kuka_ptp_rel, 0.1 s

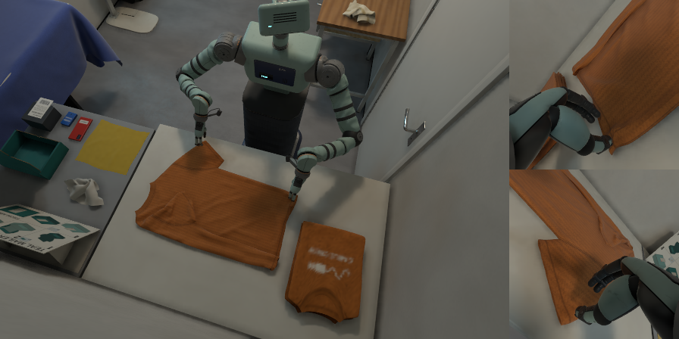R joints 16 50 -13 136 64 -108 79, 417 -259 60, 0 0 -100, 100 0 0, 33, tips 13 17 105, 17 62 105, 3 63 105. L joints 38 44 -25 109 61 -99 72, 546 230 60, 0 0 -100, -100 0 0, 31, tips 13 -18 104, 17 -61 105, 4 -62 105. Torso joints 219. Base. Camera 1042 201 1315, -40 -12 -91, -31 95 1

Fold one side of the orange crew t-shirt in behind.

R: PTP_REL {A1 -0.88, A2 -0.39, A3 -0.43, A4 -0.73, A5 -1.85, A6 1.81, A7 -1.25}
R: GRIP(29.1)
R: SET_thumb({thumb_x -0.4, thumb_y -4.1, thumb_z 0.9})
R: SET_index({index_x 0.0, index_y 2.7, index_z 0.4})
R: SET_middle({middle_x 0.0, middle_y 1.1, middle_z 0.5})
L: PTP_REL {A1 -0.69, A2 -0.21, A3 -0.34, A4 -0.51, A5 -1.24, A6 1.43, A7 -0.68}
L: GRIP(27.6)
L: SET_thumb({thumb_x -0.4, thumb_y 7.4, thumb_z 1.9})
L: SET_index({index_x 0.0, index_y -4.5, index_z 1.4})
L: SET_middle({middle_x 0.0, middle_y -2.6, middle_z 1.0})
